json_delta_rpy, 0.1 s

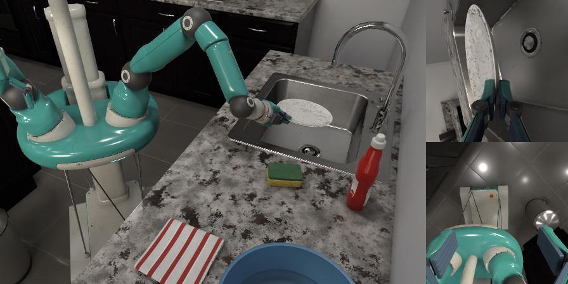R 435 -142 264, 0 0 -100, 0 -100 0, 96. L 395 639 41, -23 83 -52, 14 -50 -86, 4. Camera 1205 89 689, -74 26 -62, 33 94 0

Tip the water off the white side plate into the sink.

{"left": {"position": {"x": -0.7, "y": 0.7, "z": -1.6}, "rotation": {"roll": -3.4, "pitch": -1.1, "yaw": 0.2}, "grip": 0.00}}
